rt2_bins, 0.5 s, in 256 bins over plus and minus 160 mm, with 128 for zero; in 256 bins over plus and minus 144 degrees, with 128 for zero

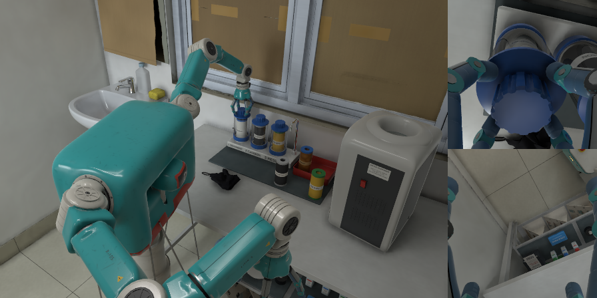R 478 -233 321, 0 0 -100, 0 100 0, 126, tips 0 -73 123, 72 0 123, 0 72 123, -72 0 123. L 110 800 205, 2 0 -100, 75 67 1, 58, tips 0 36 123, 36 0 123, 0 -35 123, -36 0 123. Base. Camera 549 -751 1020, -27 79 -54, 95 33 0

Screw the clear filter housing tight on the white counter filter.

0 128 128 128 128 128 128 0 128 128 128 128 128 128 128 128 128 128 128 128 128 128 128 127 128 184 137 128 128 128 128 128 128 128 128 128 128 128 128 128 128 128
